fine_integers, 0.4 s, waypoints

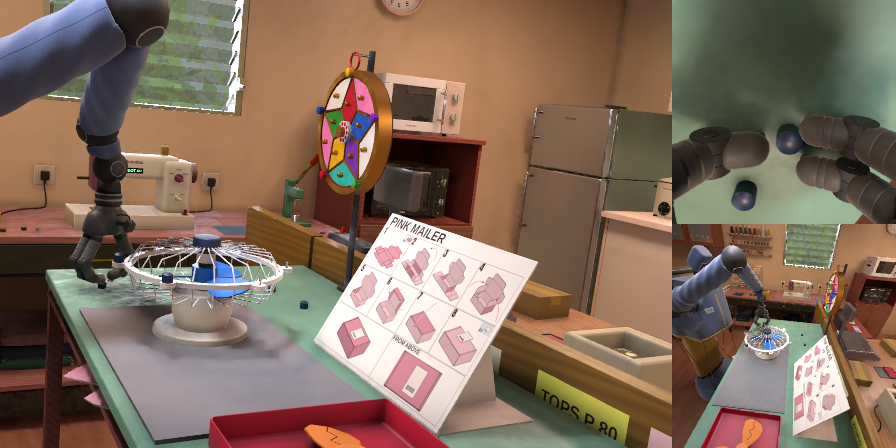R 472 216 877, 0 0 -100, -74 -67 0, 18, tips 0 -21 159, 15 20 160, -15 20 160. Base. Camera 639 -1498 1333, 20 97 -16, 98 -19 10
47214,21603,87661,28703,-12668,-6,1850,0,-2142,15861,1517,1952,16039,-1517,1964,16045,0,0,0

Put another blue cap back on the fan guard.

47214,21543,86272,28712,-12672,1,1828,0,-2173,15943,1517,1916,16027,-1517,1937,16032,-56,59,-2
